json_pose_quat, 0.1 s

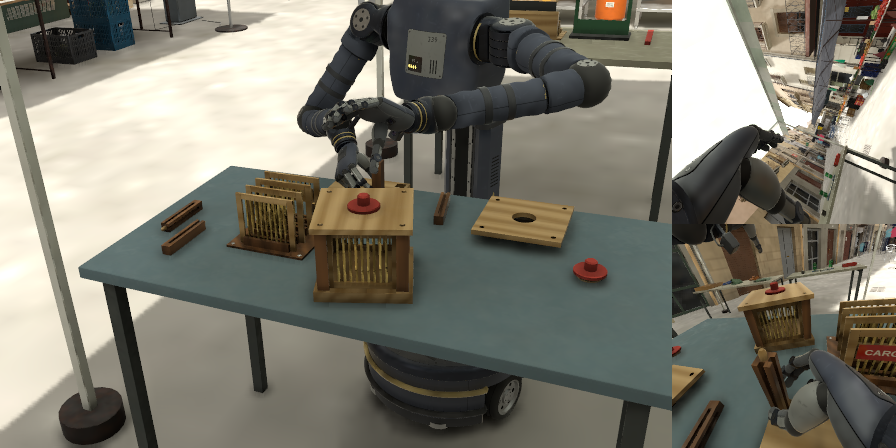R 402 70 79, -21 68 -70, 95 31 1, 36, tips 15 20 125, 24 72 125, 7 72 125, -10 42 60, -22 40 55. L 712 300 333, 90 20 -40, -44 52 -73, 96, tips 15 12 123, 21 -106 124, 4 -106 125, -13 -107 122, -28 -104 102. Base. Camera 1598 1164 783, -62 -65 -44, -70 71 -5
{"right": {"position": [0.402, 0.070, 0.079], "rotation": [0.310, -0.540, -0.747, -0.233], "gripper": 0.036, "thumb": [0.015, 0.020, 0.125], "index": [0.024, 0.072, 0.125], "middle": [0.007, 0.072, 0.125], "ring": [-0.010, 0.042, 0.060], "little": [-0.022, 0.040, 0.055]}, "left": {"position": [0.712, 0.300, 0.333], "rotation": [0.514, -0.450, 0.705, -0.190], "gripper": 0.096, "thumb": [0.015, 0.012, 0.123], "index": [0.021, -0.106, 0.124], "middle": [0.004, -0.106, 0.125], "ring": [-0.013, -0.107, 0.122], "little": [-0.028, -0.104, 0.102]}, "base": [0.000, 0.000, 0.000]}

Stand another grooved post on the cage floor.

{"right": {"position": [0.410, 0.048, 0.095], "rotation": [0.294, -0.530, -0.760, -0.233], "gripper": 0.043, "thumb": [0.015, 0.018, 0.125], "index": [0.024, 0.075, 0.125], "middle": [0.006, 0.076, 0.125], "ring": [-0.010, 0.042, 0.063], "little": [-0.021, 0.039, 0.058]}}
